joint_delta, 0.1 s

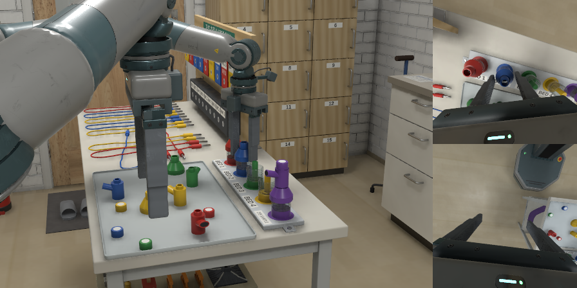R joints 106 66 -82 125 -71 105 -118, 445 -348 251, 0 0 -100, 0 100 0, 128. L joints 98 30 -109 68 -78 78 62, 748 257 69, 0 0 -100, 45 -90 0, 59. Torso joints 637. Base. Camera 379 -1045 540, 21 93 -31, 97 -23 -1

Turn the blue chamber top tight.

L500499500498500501499460 B500500500
